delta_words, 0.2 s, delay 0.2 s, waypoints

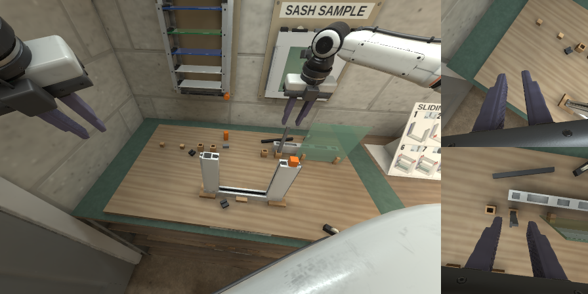R 259 342 466, 2 99 15, 99 0 -13, 38. L -271 206 254, -16 90 40, 83 -11 55, 23. Base. Head -21 46. Camera 568, 0 72 70, 100 0 0

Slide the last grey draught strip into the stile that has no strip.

R down 23 tipaway 0 L right 1 away 1 tipaway 0 B500500500 E501500
